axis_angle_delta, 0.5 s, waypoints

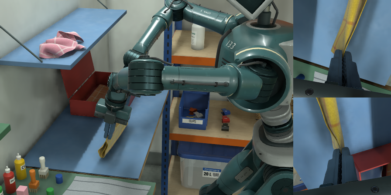R 502 -106 99, 22 -7 -97, 98 2 22, 3. L 502 116 101, 23 -7 -97, -97 0 -23, 3. Base. Camera 147 1266 799, 17 -89 -42, -98 -19 0

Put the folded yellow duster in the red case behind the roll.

right position: -0.2 -0.3 7.2; rotation: -0.18 -0.98 -0.09 26.8; gripper: 0.5
left position: -0.7 -0.4 7.2; rotation: -0.20 -0.97 -0.10 26.9; gripper: 0.5
base: 0.0 0.0 0.0
